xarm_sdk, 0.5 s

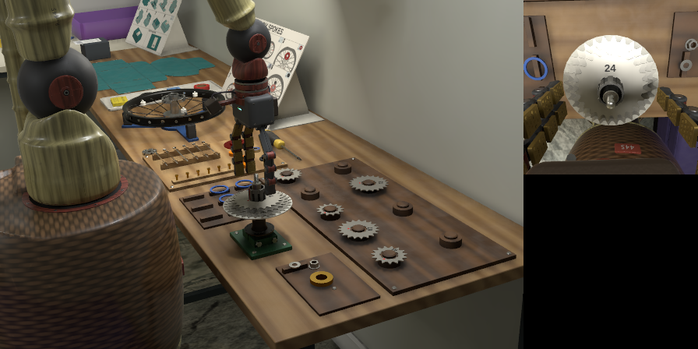R 382 51 943, 0 0 -100, 10 -100 0, 109. Camera -1 -1190 1487, 28 88 -38, 94 -32 -6
arm.set_servo_cartesian([381.7, 50.5, 942.9, 180.0, 0.2, 5.7])
arm.set_gripper_position(702)

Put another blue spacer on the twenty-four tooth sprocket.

arm.set_servo_cartesian([378.8, 136.0, 983.2, 180.1, 0.2, -2.2])
arm.set_gripper_position(445)
